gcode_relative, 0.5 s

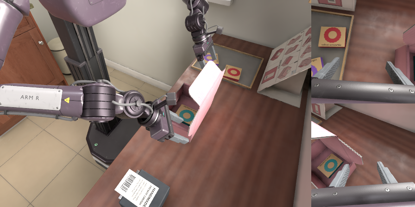R 534 -192 181, 56 44 -70, 62 -79 1, 65. L 479 245 122, 51 2 -86, 3 -100 0, 110. Base. Camera 628 -494 679, -34 54 -77, 85 52 -1

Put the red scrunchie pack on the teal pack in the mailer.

T2 G91 G1 X68.4 Y109.9 Z-24.6 A0.3 B0.2 C2.3 S109.8
